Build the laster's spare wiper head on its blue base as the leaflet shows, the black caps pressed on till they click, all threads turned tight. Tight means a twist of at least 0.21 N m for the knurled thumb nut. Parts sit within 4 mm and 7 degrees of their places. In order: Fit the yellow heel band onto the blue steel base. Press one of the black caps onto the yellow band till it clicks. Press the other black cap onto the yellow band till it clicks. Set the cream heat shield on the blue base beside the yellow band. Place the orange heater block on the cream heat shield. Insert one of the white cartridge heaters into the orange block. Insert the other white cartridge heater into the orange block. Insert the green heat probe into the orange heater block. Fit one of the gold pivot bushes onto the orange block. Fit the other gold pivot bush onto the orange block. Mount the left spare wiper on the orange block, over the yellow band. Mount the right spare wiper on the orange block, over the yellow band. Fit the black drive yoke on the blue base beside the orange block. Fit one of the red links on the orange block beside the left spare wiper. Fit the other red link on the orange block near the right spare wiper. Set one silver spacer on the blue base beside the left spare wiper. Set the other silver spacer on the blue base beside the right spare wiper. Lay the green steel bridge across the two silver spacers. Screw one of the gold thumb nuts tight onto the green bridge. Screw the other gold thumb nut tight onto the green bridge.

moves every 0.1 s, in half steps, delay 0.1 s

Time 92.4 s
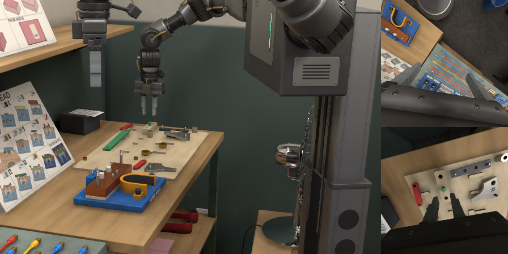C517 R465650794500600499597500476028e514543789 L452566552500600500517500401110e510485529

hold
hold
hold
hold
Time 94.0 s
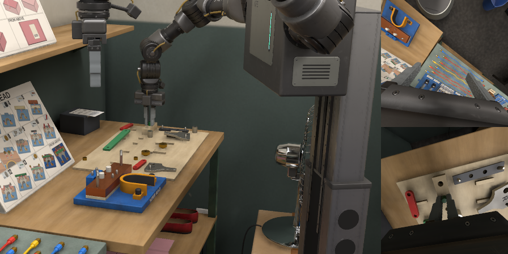C517 R465659795500600500597500475011e510547787 L452566552500600500517500401110e510485529

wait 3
R501478498
R500452496
R497428475
R493422448
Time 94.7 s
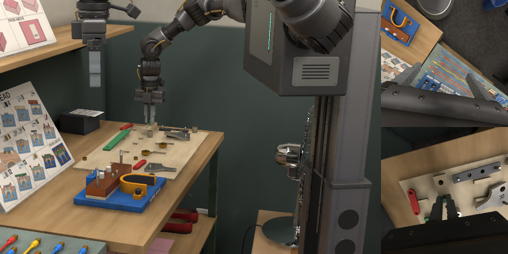C517 R465655794500600500597500475011e512545788 L452566552500600500517500401110e510485529

R488440411
R483466382e476486489
R479488366e453492477
R479492363
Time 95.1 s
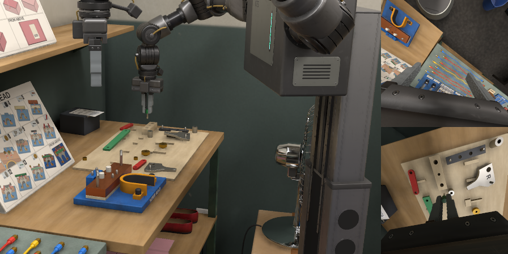C517 R463644779500600500597500475011e513541789 L452566552500600500517500401110e510485529

R481494367
R480494364497500501500
R482494365
R480492364e423502442
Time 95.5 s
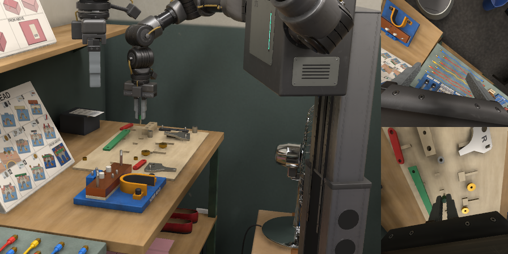C517 R459642753500600500597500475011e501541782 L452566552500600500517500401110e510485529

R481494367e420498432
R479494366
R480494364
R482492365
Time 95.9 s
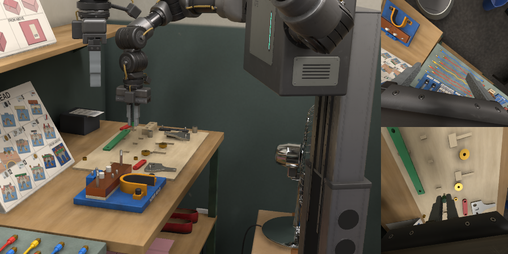C517 R455641726500600500597500475011e486542769 L452566552500600500517500401110e510484529

R482492365
R480494364e435504397
R480494364497500501500e438502385
R480494364
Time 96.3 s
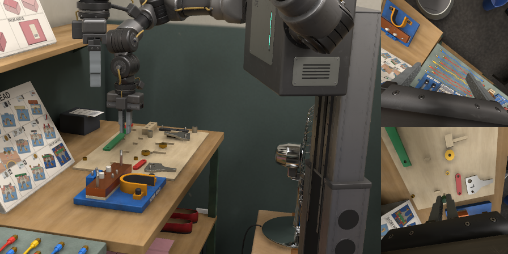C517 R451640699500600499597500475011e471543750 L452566552500600500517500401110e510485529

R480492364
R481494367
R481492367
R483496368
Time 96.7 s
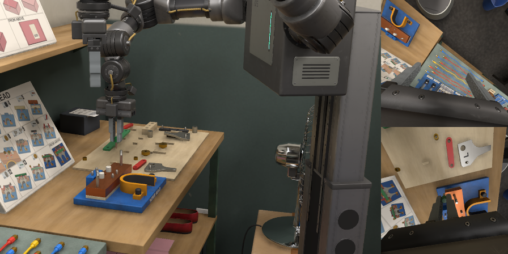C517 R447638673500600499597500475011e462544727 L452566552500600500517500401110e510484529

R483510382e488508378
R487530406
R491540440
R497540475
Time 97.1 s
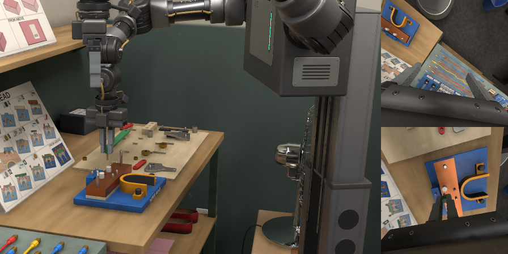C517 R443641649500600499597500475011e459547703 L452566551500600500517500401110e510485529

R499526497
hold
hold
R500500500
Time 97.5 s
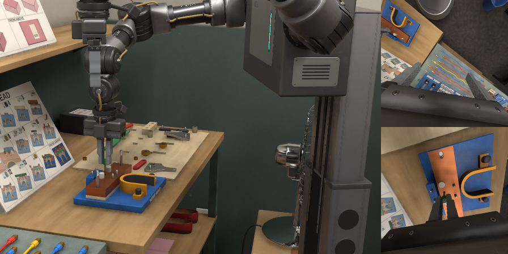C517 R443646646499600498597500475011e460550699 L452566552500600500517500401110e510485529

hold
R500502500
R500506500
R500510500
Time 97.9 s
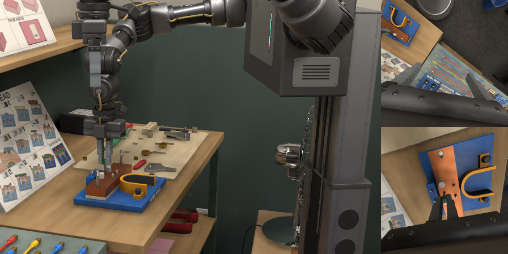C517 R443646646499600498597500475011e460551699 L452566551500600500517500401110e510485529

R500512500
R500510500
R500510500
R500510500
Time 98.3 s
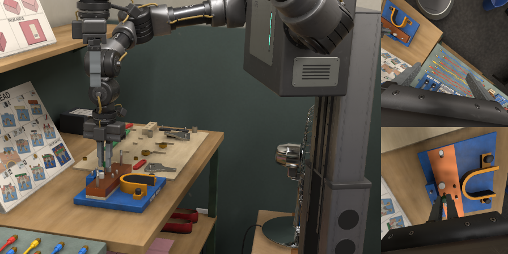C517 R443648646499600498597500475011e460552698 L452566552500600500517500401110e510485529

R500512500
R500512500
R500512500
R500512500
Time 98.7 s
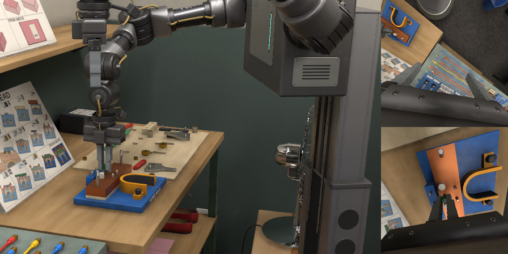C517 R443651646499600498597500475011e461554698 L452566552500600500517500401110e510485529

R500512500
R502510501
R502510501
R502508501
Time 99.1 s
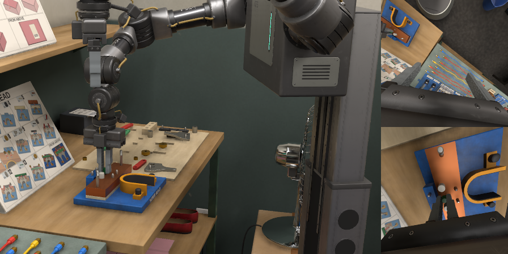C517 R443653646499600498597500476011e461555697 L452566552500600500517500401110e510485529

hold
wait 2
R500500500500500500511
hold
hold
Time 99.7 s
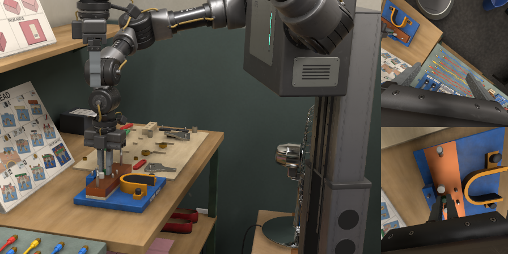C517 R443654646499600498597500475011e461556697 L452566552500600500517500401110e510485529

hold
hold
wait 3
R499472502
R500444507500502500500
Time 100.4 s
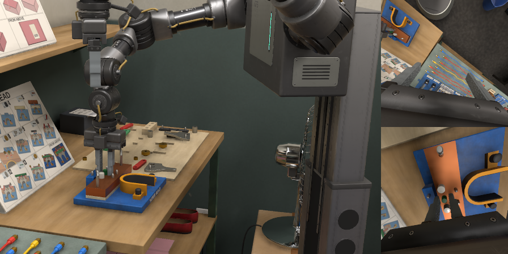C517 R443654646499600498597500475022e461556697 L452566552500600500517500401110e510485529

R507420530500506500500
R517418558501510498500e493442574
R522440595501514498500e499456602
R528472620501516498504e508476617
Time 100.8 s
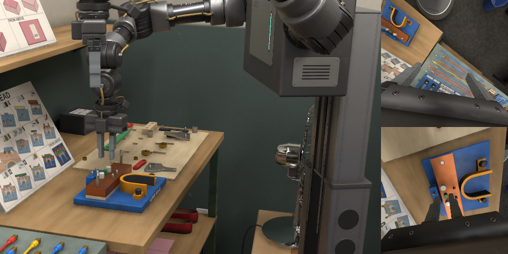C517 R444641651499600499596500472022e460548706 L452566551500600500517500401110e510485529

R533504635501518498500
R534516633501520498500
R535524631501520498500
R533526630501518498500
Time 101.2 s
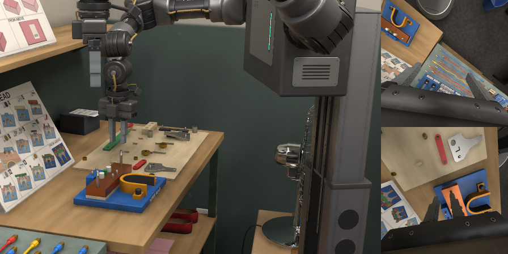C517 R450639675499600499592500461026e463546730 L452566552500600500517500401110e510485529

R533530630501518498500e554508615
R532534625500518500500e557508603
R527556603500516500500
R519576578503512499500
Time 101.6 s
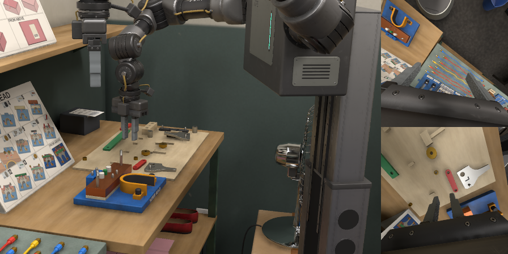C517 R456645701500600499586500449026e473548752 L452566552500600500517500401110e510484529

R510576544503508499500
R504560519
R502534504
hold
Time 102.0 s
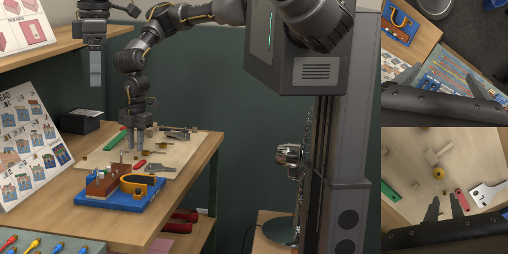C517 R459658712500600500583500444026e479555758 L452566552500600500517500401110e510485529

hold
hold
R498500499
R498508499
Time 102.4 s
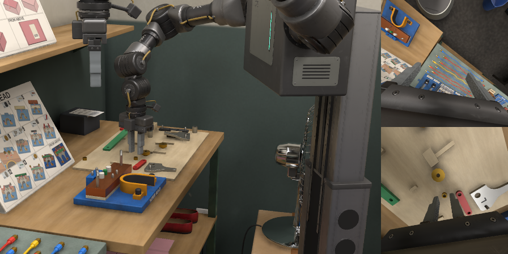C517 R459660712500600500583500444026e479556758 L452566552500600500517500401110e510485529

R499520497
R501528498
R501526498
R499518502
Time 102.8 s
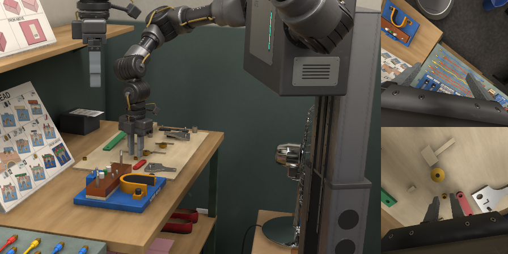C517 R459663711500600500583500444026e479558757 L452566552500600500517500401110e510485529

hold
R500502500
hold
R501500498500502500474
hold
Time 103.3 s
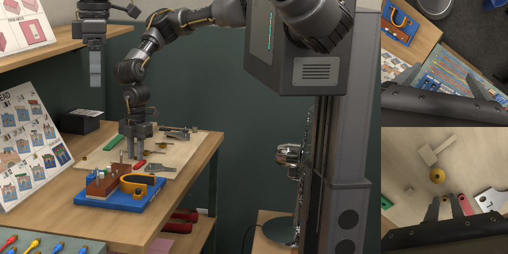C517 R459666712500600500583500444026e479560756 L452566552500600500517500401110e510485529

hold
hold
hold
hold
